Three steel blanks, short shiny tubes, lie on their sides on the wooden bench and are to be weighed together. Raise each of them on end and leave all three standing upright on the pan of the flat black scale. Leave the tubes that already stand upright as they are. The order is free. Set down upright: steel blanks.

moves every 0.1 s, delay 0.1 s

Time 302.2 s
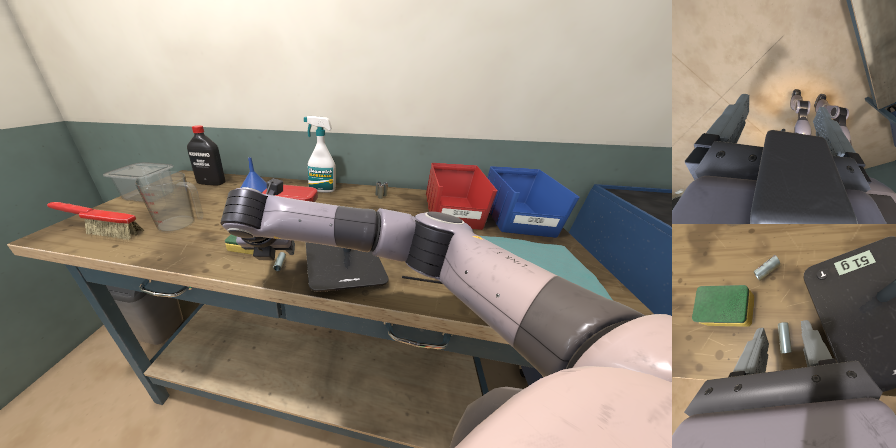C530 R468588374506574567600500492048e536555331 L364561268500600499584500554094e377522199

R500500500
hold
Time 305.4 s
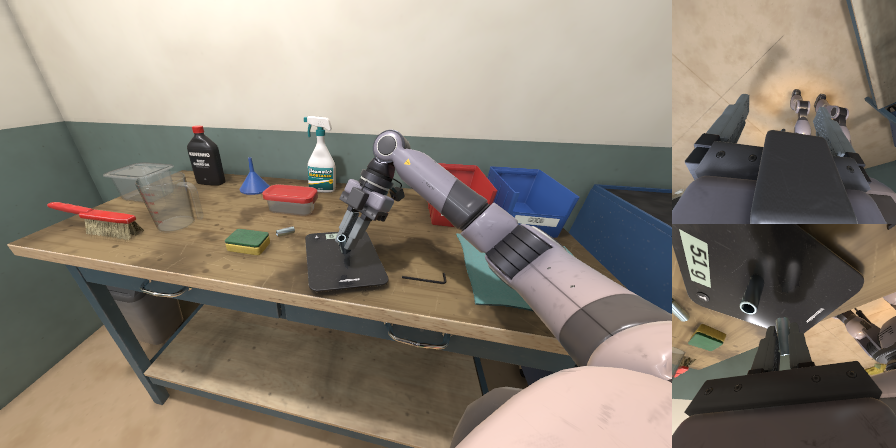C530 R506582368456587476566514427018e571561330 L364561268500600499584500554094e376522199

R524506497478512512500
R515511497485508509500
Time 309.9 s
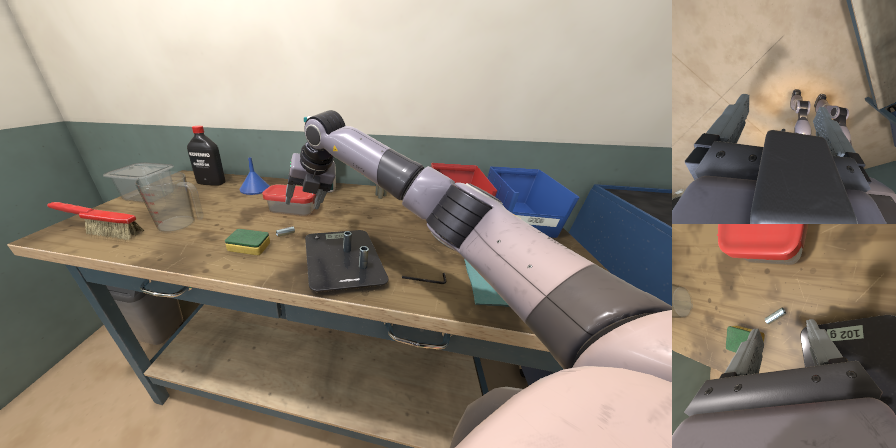C530 R475573405472583549595519523062e543547333 L364561268500600499584500554094e376522199

R470530517523486494500
R480532511516490496500
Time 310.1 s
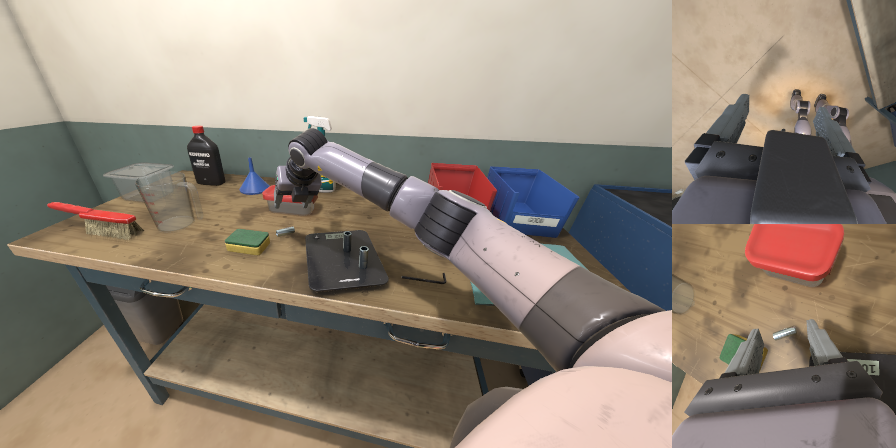C530 R467578409470574560592507538062e540551333 L364561268500600499584500554094e377522199

R489530506509494499500
R496520502504497500500
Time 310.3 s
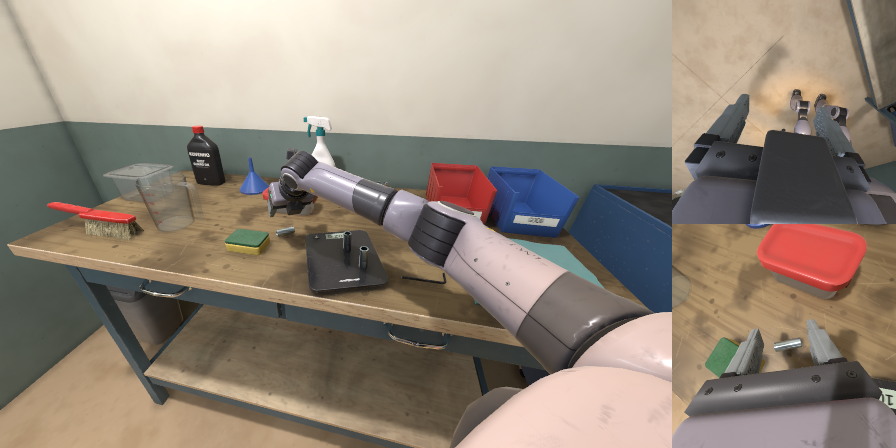C530 R464583411468569564590502543062e539552332 L364561268500600499584500554094e377522199

R499508500
hold
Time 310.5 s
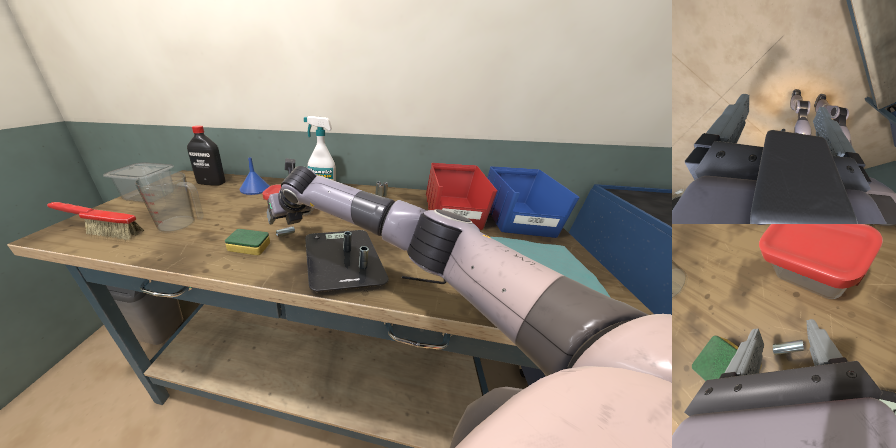C530 R463588411466567566589500545062e539555332 L364561268500600499584500554094e376522199

hold
R500505500
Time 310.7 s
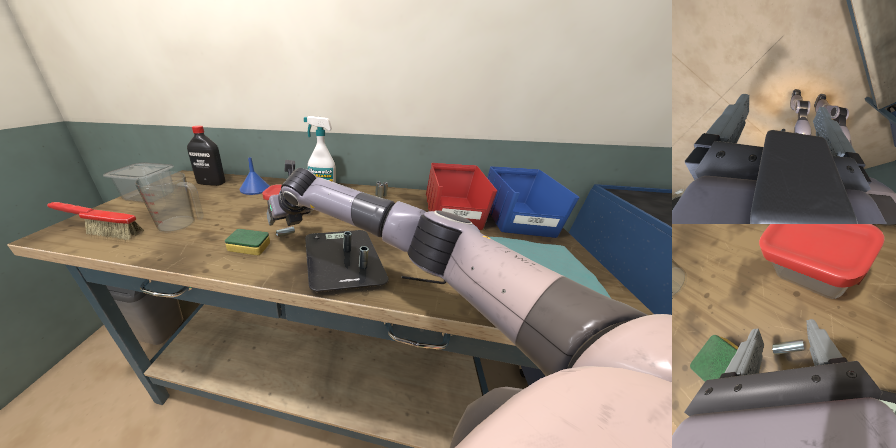C530 R463588411466567566589500545062e539555332 L364561268500600499584500554094e376522199

R501510499
R501514499
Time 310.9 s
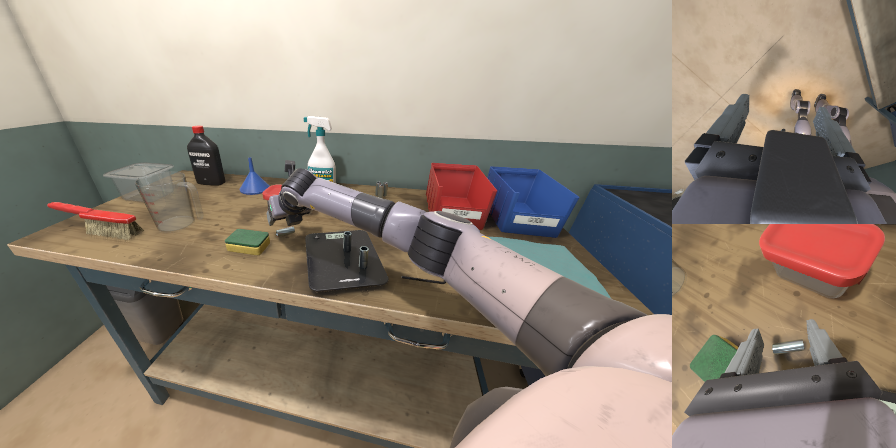C530 R463589411466567566589500545062e539556332 L364561268500600499584500554094e376522199

R501515499500501500500
R500514499
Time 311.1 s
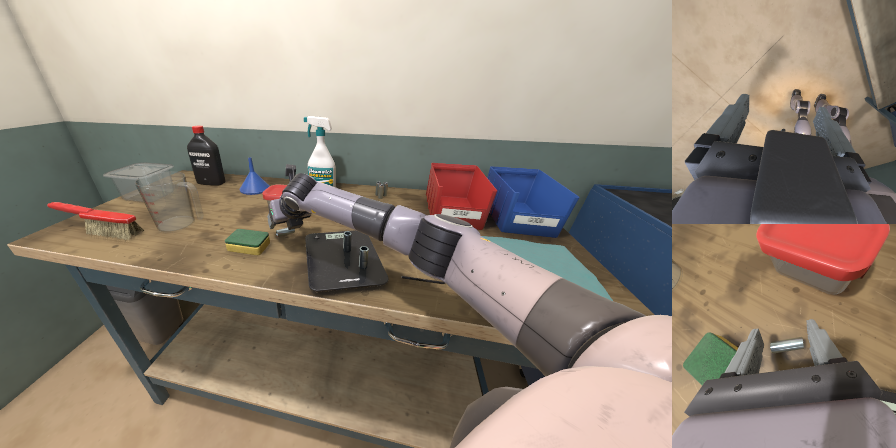C530 R464592411466567566589500545062e540558332 L364561268500600499584500554094e376522199

R500510500500500500460
R500507500500500500460
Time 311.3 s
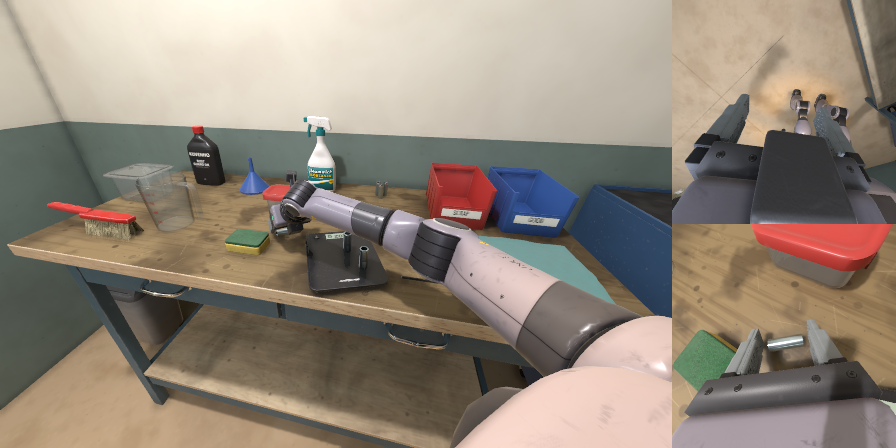C530 R464595411467567566589500545062e540559331 L364561268500600499584500554094e376522199

R500504500500500500460
R500502500500500500460
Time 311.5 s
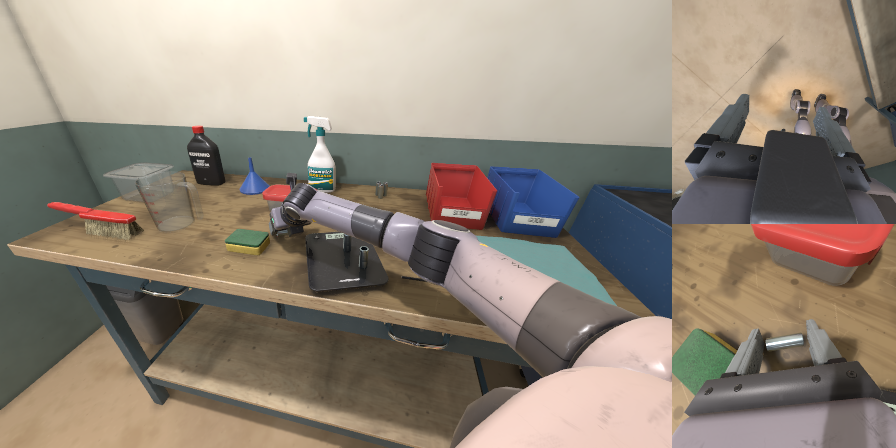C530 R464596411467567566589500545050e539559331 L364561268500600499584500554094e376522199

R500502500500500500490
R500502500500500500490
R500502500500500500490
